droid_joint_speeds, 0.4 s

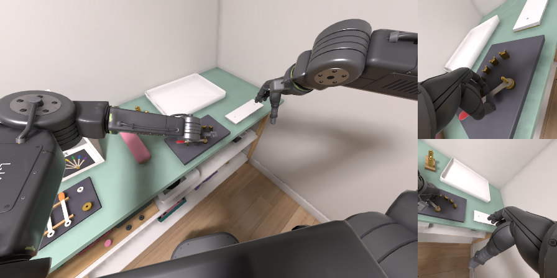R joints 144 70 -121 135 83 -75 64, 421 -239 1074, 0 0 -100, 100 0 0, 81, tips 13 -10 103, 18 89 104, 3 90 105, -11 90 102, -24 88 86. L joints 96 13 -114 102 52 -69 101, 516 -25 857, -1 1 -100, -100 2 1, 1, tips 15 -29 91, 16 -47 92, 6 -38 52, -9 -36 47, -18 -35 43. Torso joints 670. Base. Camera 129 -16 1336, 62 -12 -77, -18 -98 0

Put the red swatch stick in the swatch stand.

[0.00, 0.00, 0.00, 0.00, 0.00, 0.00, 0.00, 0.00, 0.000, 0.000, 0.000, 0.000, 0.000, 0.000, 0.000, 0.000, 0.000, 0.000, 0.000, 0.000, 0.000, 0.000, 0.000, -0.03, -0.01, -0.01, -0.02, -0.03, 0.00, 0.01, 1.00, 0.000, 0.000, 0.000, 0.000, 0.000, 0.000, 0.000, 0.000, 0.000, 0.000, 0.000, 0.000, 0.000, 0.000, 0.000, 0.000, 0.000, 0.000, 0.000]
